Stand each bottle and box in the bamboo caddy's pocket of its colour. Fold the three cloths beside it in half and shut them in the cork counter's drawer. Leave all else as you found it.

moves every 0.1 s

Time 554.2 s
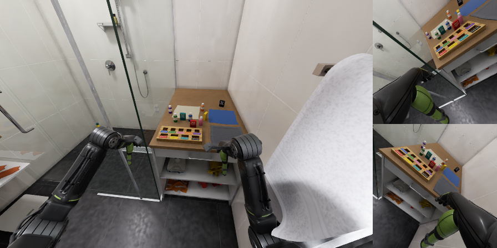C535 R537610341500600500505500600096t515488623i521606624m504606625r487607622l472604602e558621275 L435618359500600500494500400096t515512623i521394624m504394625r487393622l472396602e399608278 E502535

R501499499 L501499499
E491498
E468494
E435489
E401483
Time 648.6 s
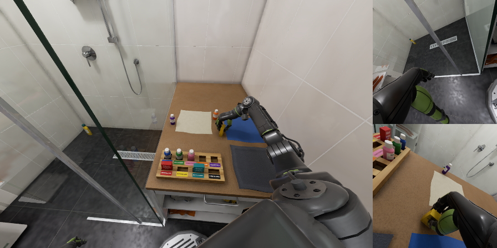C542 R555634391497600494408500538016t516531624i521562625m504561625r487557622l472558609e584593314 L396673255507599484543483411096t515512623i521394624m504394625r487393622l472396602e408607166 E473542

Ri499493498
R500493499
R500483499
R500472500
R499462499
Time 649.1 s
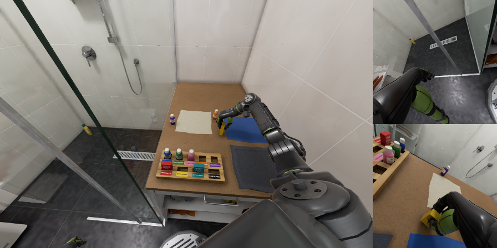C542 R555628391497600494408500538016t516531624i521562625m505560625r488557622l472558609e585591315 L396673255507599484543483411096t515512623i521394624m504394625r487393622l472396602e408607166 E473542

R499457498
R498457498
R493466493500503500500
R484478484500508500500
R477489475500512500500
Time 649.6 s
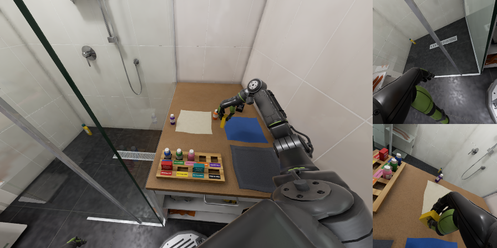C542 R552609388497600494410500543016t516531624i521562625m505560625r488557622l472558609e589587315 L396673255507599484543483411096t515512623i521394624m504394625r487393622l472396602e408607166 E473542

R472495470500515500500
R470498468500516501500
R469499468500515501500
R468499468500515500500
R469499469500516500500e499514489
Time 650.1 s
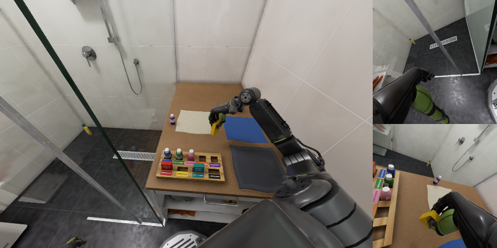C541 R535608372496600496426500567016t516531624i521562625m505560625r488557622l472558609e595594304 L396673255507599484543483411096t515512623i521394624m504394625r487393622l472396602e408607166 E473542

R469499469500516501500e495515492
R469499469500515501500e492513496
R469499469500515500500e488512500
R470499469500516500500
R470499469500516500500
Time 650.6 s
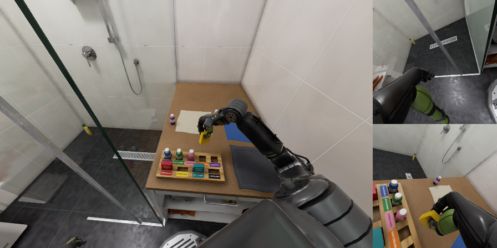C541 R518609355494600498449499586016t516531624i521562625m505560625r488557622l472558609e589602303 L396673255507599484543483411096t515512623i521394624m504394625r487393622l472396602e408607166 E473542

R469499469500515501500
R469499469500515501500
R470499469499516500500e466505520
R473499473499514500500e471495524
R478499478500511500500e477490522
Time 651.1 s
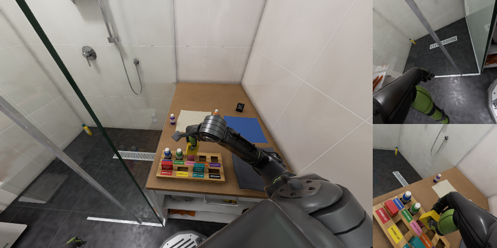C541 R502608339493600500476499597016t516531624i521562625m505560625r488557622l472558609e573605312 L396673255507599485543483411096t515512623i521394624m504394625r487393622l472396602e409607166 E473542

R481499481500509500500e486474529
R483500482500508500500e492456537
R484507483499509500500e490452536
R485516483499509500500e483460528
R491528490499506500500e492476514
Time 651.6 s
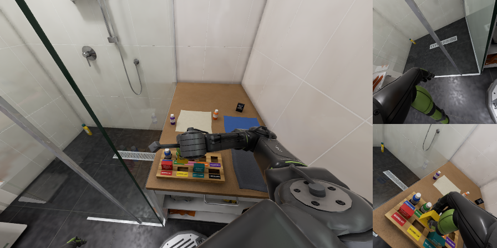C541 R492612330494600502493498600016t516531624i521562625m505560625r488557622l472558609e565586329 L396673255507599485543483411096t515512623i521394624m504394625r487393622l472396602e409607166 E473542

R497536496t499510497r500498499e504494501 L500499500
R501532500e508505495
R502522500e506507495
R502511500
hold
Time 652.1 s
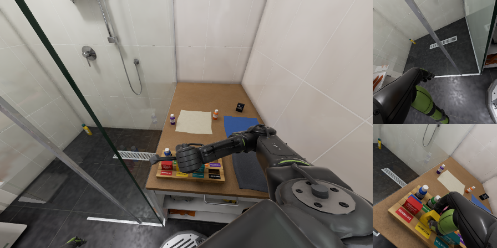C541 R491625329493600501495498600015t516531624i521562625m505560625r488557622l472558609e567586328 L396673255507599485543483411096t515512623i521394624m504394625r487393622l472396602e409607166 E473542

R501501499
hold
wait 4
Rm499499500
hold
R502499500
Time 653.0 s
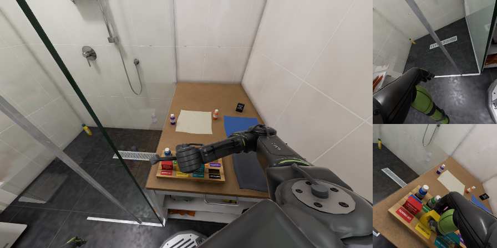C541 R491625329494600501495498600016t516531624i521562625m504560625r488557622l472558609e568586328 L396673255507599485543483411096t515512623i521394624m504394625r487393622l472396602e409607166 E473542

R502497500
R503497501
R504497502
hold
hold
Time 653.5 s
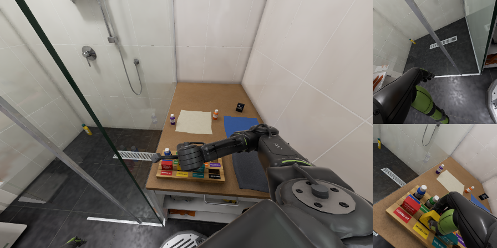C541 R492624330494600501495499600016t516531624i521562625m503560625r488557622l472558609e569585328 L396673255507599485543483411096t515512623i521394624m504394625r487393622l472396602e409607166 E473542

hold
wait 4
R502500500
Rt498510497i501494498m501498499
hold
hold
